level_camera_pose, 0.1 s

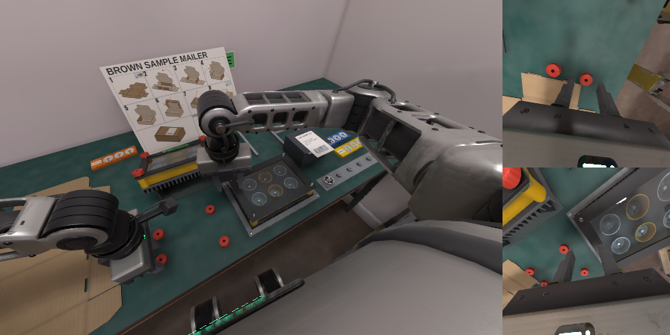R -56 366 248, 1 100 0, 99 -1 15, 44. L -216 418 89, 0 100 0, 49 0 -87, 41. Base. Head -23 50. Camera 462, 0 77 64, 100 0 0
R486591312501600500599499515044 L446604272500600500549500413041 B500500500 E500500

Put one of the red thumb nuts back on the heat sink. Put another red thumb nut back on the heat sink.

R475593307500600500592500539041
